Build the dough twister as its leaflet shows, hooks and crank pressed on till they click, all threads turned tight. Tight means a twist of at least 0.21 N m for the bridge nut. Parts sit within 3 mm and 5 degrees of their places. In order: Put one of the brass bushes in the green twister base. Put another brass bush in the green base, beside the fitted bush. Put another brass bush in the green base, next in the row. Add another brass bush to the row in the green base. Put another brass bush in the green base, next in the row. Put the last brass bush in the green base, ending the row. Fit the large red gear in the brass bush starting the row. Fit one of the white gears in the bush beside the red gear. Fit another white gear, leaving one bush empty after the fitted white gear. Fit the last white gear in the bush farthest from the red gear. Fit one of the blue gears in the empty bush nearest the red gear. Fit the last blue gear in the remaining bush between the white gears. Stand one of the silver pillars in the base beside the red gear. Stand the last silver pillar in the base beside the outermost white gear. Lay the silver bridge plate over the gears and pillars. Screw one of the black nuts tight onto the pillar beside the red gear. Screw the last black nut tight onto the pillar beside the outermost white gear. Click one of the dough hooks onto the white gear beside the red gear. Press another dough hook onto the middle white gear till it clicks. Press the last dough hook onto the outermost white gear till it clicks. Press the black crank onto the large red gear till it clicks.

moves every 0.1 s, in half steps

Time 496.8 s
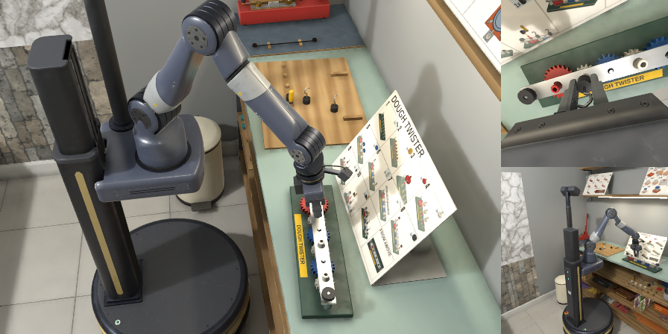C545 R543770479517598500500500400024e480654511

R503502501500500528500
R500502500499500522500
R498502501500500512500
hold
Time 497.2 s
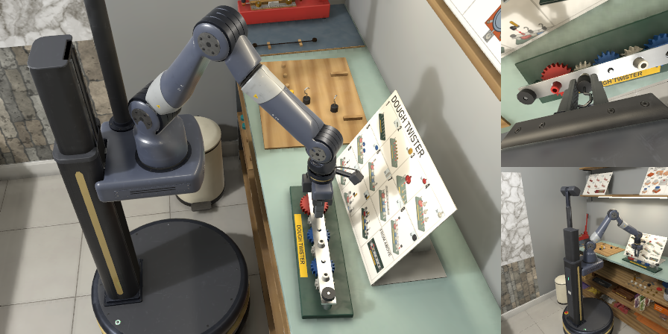C545 R543771479500600500500500400024e485658510

hold
hold
hold
R499504498
R499508498
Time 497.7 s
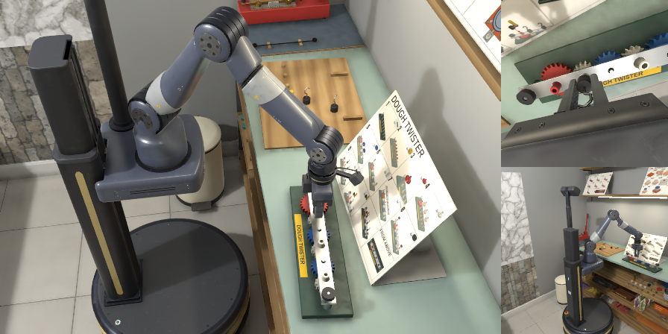C545 R543772479500600501500501400024e486658510

R498510501
R498510501
R498512501
R498512501
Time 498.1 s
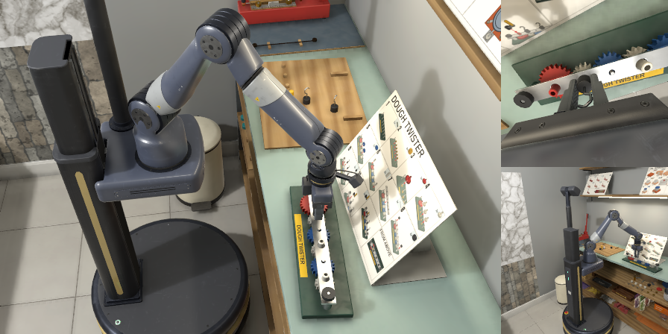C545 R543773479500600500500500400024e486659510

R498516501
R498520501
hold
hold
R498510501
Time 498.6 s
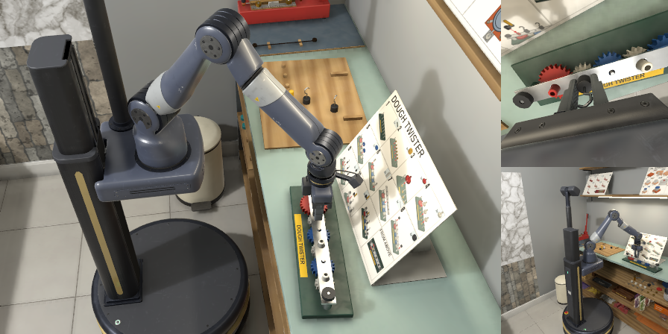C545 R543773479500600500500500400024e487659510

R498504501
R498502501
hold
hold
R498502501500500500511
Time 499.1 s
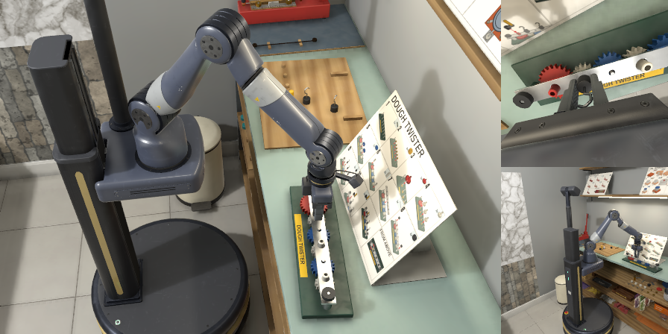C545 R543773479500600500500500400024e486659510

hold
hold
hold
R498486501
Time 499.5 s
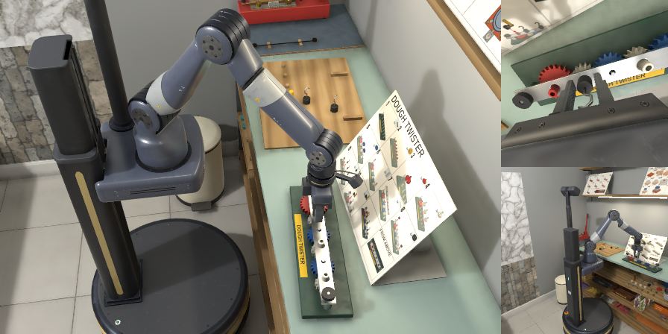C545 R543774479500600500500500400035e487659510

R498464501
R498438501
R498412501
R498400508500502500503
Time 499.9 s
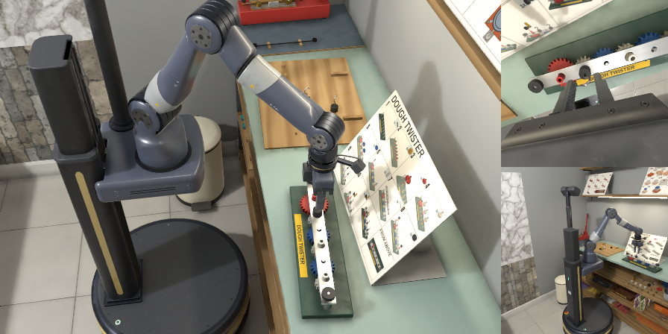C545 R543758479500600500500500400035e481654513

R500402523500506500500
R500426548500514500500
R499466579500524500500
R500498599500530500500
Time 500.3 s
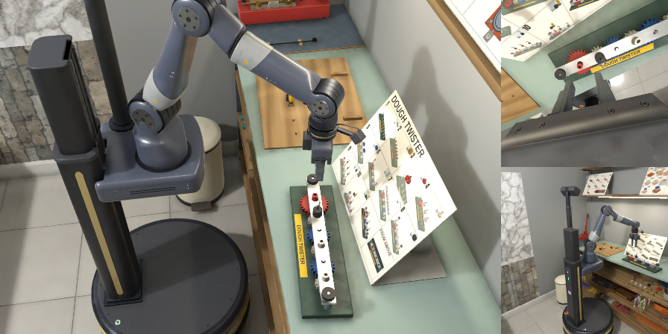C545 R543746492500600500487500401038e474648521

R500512604500532500500
R501518606503532501500
R502520603503532501500
R502520603500532500500
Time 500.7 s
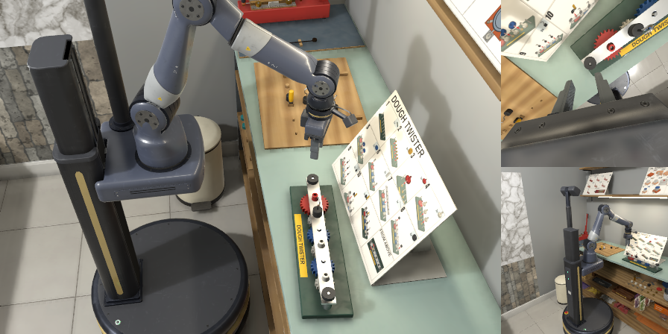C545 R544750515500600500463500407038e473646529

R500520604500532500500
R500520604502530499500
R502520603502530499500
R502518603502532499500
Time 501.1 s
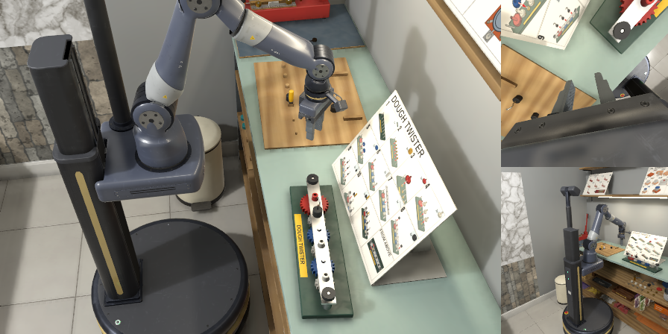C545 R544754538500600500443500418038e474646537

R501518601502532499500
R502520603502532499500
R502520603500530500500
R502518603500532500500
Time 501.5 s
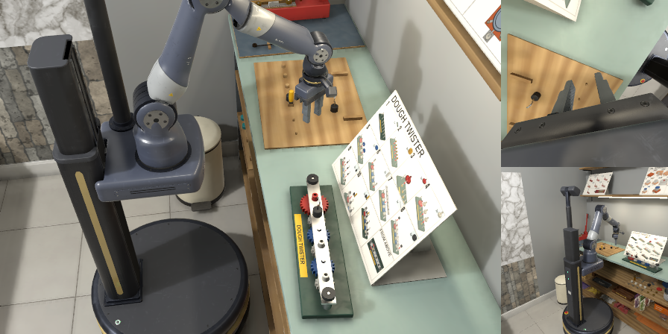C545 R544759560500600499425499434038e477648546

R501518601502532499500
R501518601502530499500
R502518603502532499500
R502520603502532499500
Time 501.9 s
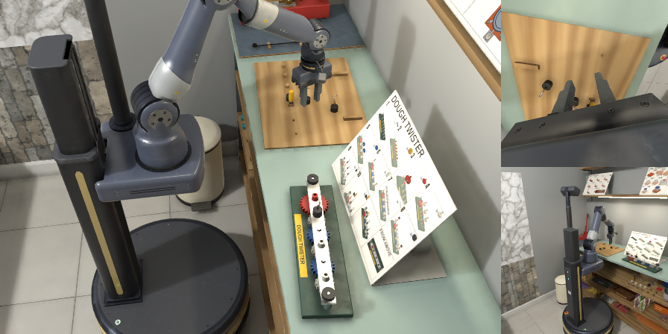C545 R545763583500600499411500454038e481652556

R502518600502530499500
R502518603502532499500
R500518599500532500500
R501516585500526500500
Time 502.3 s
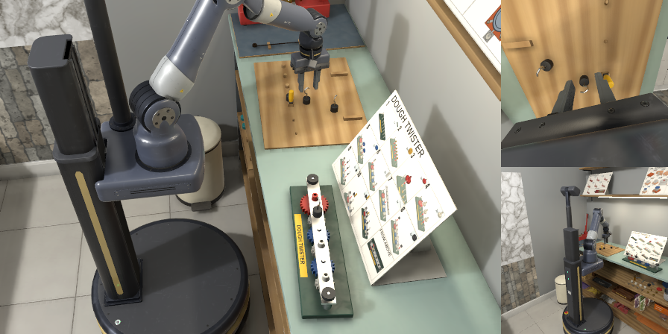C545 R545767605500600499403500475038e485659568

R502510563502518499500
R499504535503512501500
R498500513
hold
